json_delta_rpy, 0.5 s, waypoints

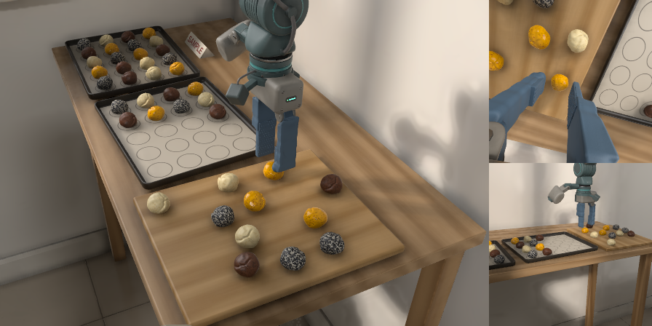R 686 49 56, -1 0 -100, -7 100 0, 43. Camera 353 -584 555, 34 73 -59, 91 -42 0

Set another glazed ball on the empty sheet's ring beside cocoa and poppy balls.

{"arm": {"position": {"x": 1.5, "y": -3.5, "z": -26.5}, "rotation": {"roll": -0.1, "pitch": -0.4, "yaw": 0.1}, "grip": 0.26}}
